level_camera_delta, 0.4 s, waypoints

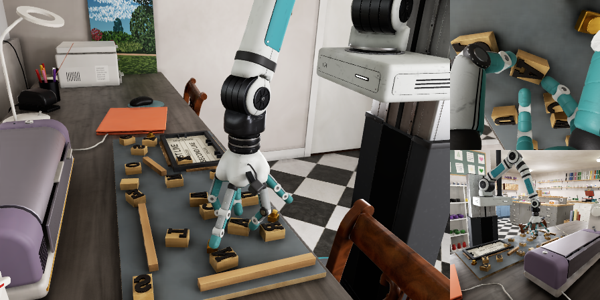R 38 396 622, 0 100 0, -71 0 70, 44, tips 0 -30 147, 113 -37 129, 18 25 147, -18 24 147, -111 -36 131. Base. Camera 436, 0 37 93, 100 -1 0

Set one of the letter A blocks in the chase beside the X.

R500495500500500500494t500502499i497501503m498497499r501499499l502501502 B500500500
